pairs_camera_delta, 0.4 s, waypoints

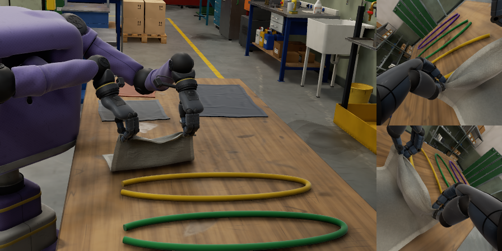R -176 29 1310, -6 94 33, 75 26 -61, 0, tips 18 32 104, 26 47 106, 7 47 106. L -3 14 1387, -5 94 34, -43 -33 84, 0, tips 19 -37 103, 26 -50 107, 7 -50 107. Camera 592, 6 -94 -33

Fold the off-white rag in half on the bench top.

R: position x=-6 y=-4 z=+13 rotation rx=-0.1 ry=-0.5 rz=-0.2 thumb thumb_x=+3 thumb_y=+26 thumb_z=-12 index index_x=+0 index_y=-21 index_z=-13 middle middle_x=+0 middle_y=-12 middle_z=-6 | L: position x=-6 y=-4 z=+13 rotation rx=-0.1 ry=+0.0 rz=+0.1 thumb thumb_x=+2 thumb_y=-23 thumb_z=-13 index index_x=+0 index_y=+21 index_z=-12 middle middle_x=+0 middle_y=+11 middle_z=-6
